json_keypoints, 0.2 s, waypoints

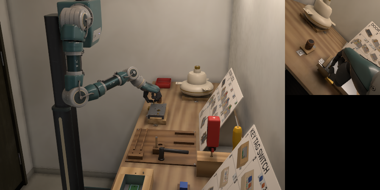R 390 65 52, 13 7 -99, 94 30 14, 0, tips 18 35 107, 19 53 108, 6 45 62, -10 43 55, -22 42 51. Base. Camera 578 -1538 693, -15 93 -35, 99 15 -2
{"arm": {"points": [374.9, 56.4, 170.3, 380.8, 62.1, 50.2, 399.6, 68.1, 53.0], "thumb": [18.0, 35.3, 106.9], "index": [18.8, 53.3, 108.4], "middle": [6.4, 44.6, 62.5], "ring": [-10.2, 42.8, 55.4], "little": [-22.0, 42.2, 50.5]}, "base": [0.0, 0.0, 0.000]}

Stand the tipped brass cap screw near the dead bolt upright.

{"arm": {"points": [375.1, 56.7, 169.1, 380.8, 62.4, 49.0, 400.1, 68.5, 51.9], "thumb": [19.0, 41.3, 103.6], "index": [19.5, 47.7, 105.0], "middle": [6.4, 44.1, 62.7], "ring": [-10.6, 42.2, 56.0], "little": [-21.6, 42.2, 50.4]}}
